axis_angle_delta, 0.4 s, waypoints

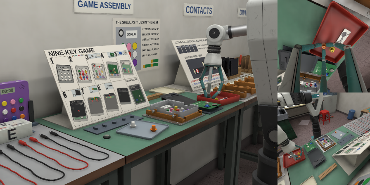R 459 -410 805, 0 8 -100, -99 15 1, 19, tips 0 -16 199, 14 7 199, -14 8 200. Camera -253 887 1151, 65 -73 -22, -75 -67 1

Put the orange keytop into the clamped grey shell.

position: 0.0 0.2 2.1; gripper: 1.9; thumb: 0.0 0.0 0.0; index: 0.0 0.0 0.0; middle: 0.0 0.0 0.0
